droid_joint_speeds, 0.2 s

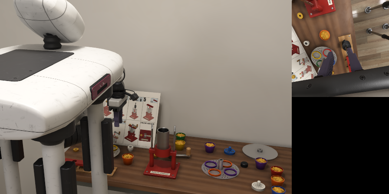R joints -56 101 76 128 73 94 17, 597 -65 250, 0 0 -100, -100 2 0, 34. Torso joints 681. Base. Camera -791 -505 874, 92 21 -33, 23 -97 1

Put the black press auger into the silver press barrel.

[-0.59, -0.25, 0.22, 0.34, 0.31, -0.08, 0.32, 0.69, 0.000, 0.000, 0.000, 0.00]
